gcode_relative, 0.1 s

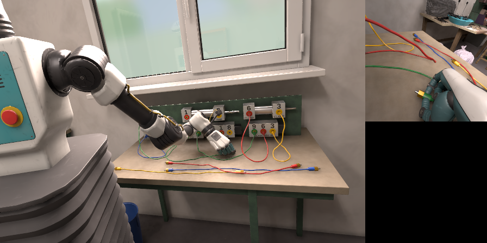R 351 -625 1, 14 -41 -90, -95 -32 0, 0, tips 17 35 105, 18 57 108, 7 43 65, -10 41 58, -22 41 52. Base. Camera -564 -406 478, 96 -1 -29, -6 -99 -14

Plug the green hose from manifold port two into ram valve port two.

G91 G1 X2.4 Y1.2 Z10.0 A0.1 B0.3 C1.0 S0.5
M100 (ring) 0.0 0.5 -1.1
M100 (little) -0.2 0.6 -1.0
